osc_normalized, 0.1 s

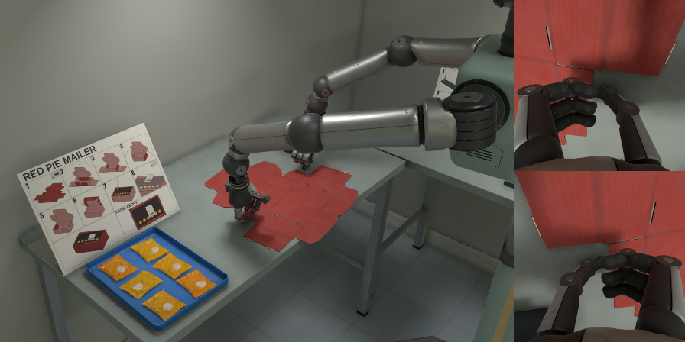R 658 -174 16, -1 24 -97, -1 97 24, 0, tips 0 1 144, 23 11 108, 0 11 108, -23 11 108. L 657 208 15, 1 -24 -97, -2 97 -24, 0, tips 0 -1 144, 23 -11 108, 0 -11 108, -23 -11 108. Base. Camera -124 1383 1051, 46 -72 -52, -84 -55 2

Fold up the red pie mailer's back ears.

[0.000, 0.023, -0.001, 0.000, 0.000, 0.000, 1.00, 0.000, 0.000, 0.000, 0.000, 0.000, 0.000, 0.000, 0.000, 0.000, 0.000, 0.000, 0.000, -0.001, -0.022, 0.001, 0.000, 0.000, 0.000, 1.00, 0.000, 0.000, 0.000, 0.000, 0.000, 0.000, 0.000, 0.000, 0.000, 0.000, 0.000, 0.000, 0.000, 0.000, 0.000]
